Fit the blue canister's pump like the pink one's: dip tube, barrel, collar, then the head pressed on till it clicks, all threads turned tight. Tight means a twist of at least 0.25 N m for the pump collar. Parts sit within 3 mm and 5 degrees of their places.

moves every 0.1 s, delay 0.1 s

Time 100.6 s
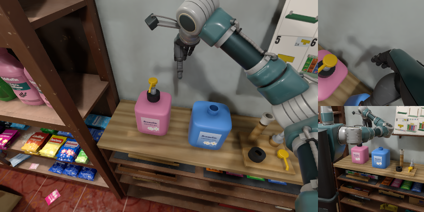C545 R514572369500600499501501600096t515488623i521606624m504606625r487607622l472604602e577560304

Rm500499500
Ri498500500m500488501r500494501l500499500
Ri496500500m500457488r500467498l502482507
Ri495500500m502442464r502439474l505451500
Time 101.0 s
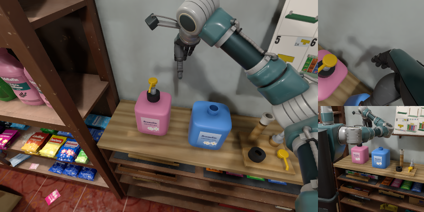C545 R514572369500600499501501600094t515488623i519606624m504588625r487595623l472599604e577560304

Rm502457455r502445453l507438474
Ri498500500m502481466r504470452l505457455
Rr502495472l503486462
Rm500498493r500499488l501500480
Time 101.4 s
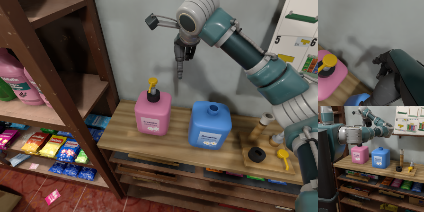C545 R514572369500600499501501600072t515488623i516605624m506545580r490540574l478538572e577560304

Rm500500495r500500495
R502501497501501501500t500505501i500495501l501500496
R510504493502503503500t500510501i500490501
R522508487503505506500t500512501i500488501l500500499
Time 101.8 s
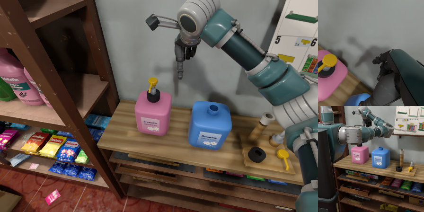C545 R516572368498600501502499600064t515493624i516600625m506544574r490540566l479539560e579562303

R535512481504508509500t500506500i500494500
R543516476506511511500t500505500i500495500
R547517474507513513500t500506501i500493501
R547518474507513513500t500520500i500479500m500500498r500500498l500500498
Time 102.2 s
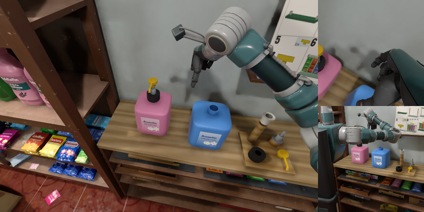C545 R529577362486599508515494599052t515501624i516592625m506544574r490540566l479539560e591568294

R547518475506512513500t500501500i499500500m500499500r500500499l501500500
R547518475506512513500l500500501e544502434
R547518474506512513500m500500501r500500501l500500501
R547518474507513513500
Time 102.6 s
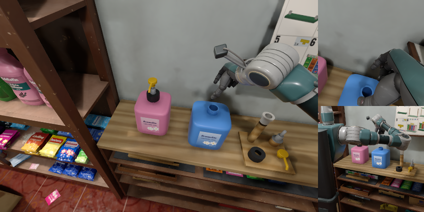C545 R548585352471593521534489594046t515505625i515588626m506543574r490540565l479539560e609574270

R546517475507513513500
R547516478507512513500
R549515483506512513500
R552515489506512513500
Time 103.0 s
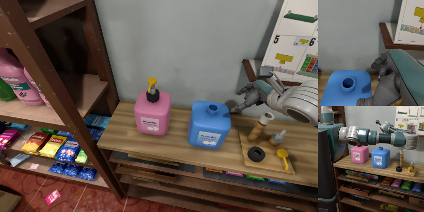C545 R569592344458583538554489584049t515503624i515590625m506544574r490540566l479539560e622558235

R553516494507512513500
R553517495507512512500
R552519492507512512500
R551521489506512512500
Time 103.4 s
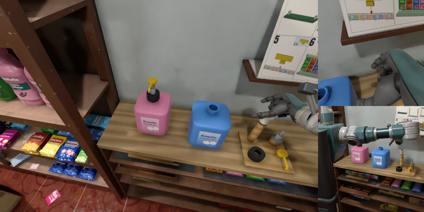C545 R588598343452572551567492574049t515503624i515590625m506544574r490540566l479539560e621546225

R549522486506511512500
R542521487505510510500
R531517490504508508500
R518511493502505505500
